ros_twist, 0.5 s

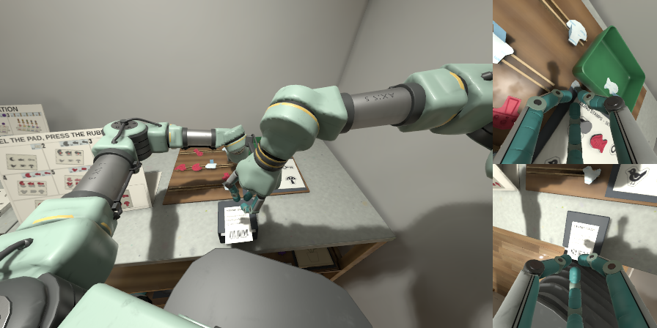R 335 100 201, -1 33 -95, 4 -94 -33, 13, tips 0 -15 147, 12 7 147, -12 7 147. L 647 214 55, 55 12 -82, 83 4 56, 11, tips 0 14 147, 12 -7 147, -12 -7 147. Base. Camera 107 25 540, 71 21 -67, 28 -96 0

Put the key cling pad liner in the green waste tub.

right_twist: {linear: {x: 0.000, y: 0.001, z: 0.000}, angular: {x: 0.00, y: 0.00, z: 0.00}}
right_gripper: {position: 0.013}
right_thumb: {thumb_x: 0.000, thumb_y: 0.000, thumb_z: 0.000}
right_index: {index_x: 0.000, index_y: 0.000, index_z: 0.000}
right_middle: {middle_x: 0.000, middle_y: 0.000, middle_z: 0.000}
left_twist: {linear: {x: 0.026, y: 0.005, z: -0.040}, angular: {x: -0.21, y: 0.01, z: -0.01}}
left_gripper: {position: 0.010}
left_thumb: {thumb_x: 0.000, thumb_y: -0.005, thumb_z: 0.000}
left_index: {index_x: -0.003, index_y: 0.002, index_z: -0.001}
left_middle: {middle_x: 0.004, middle_y: 0.003, middle_z: -0.001}
cmd_vel: {linear: {x: 0.000, y: 0.000}, angular: {z: 0.000}}
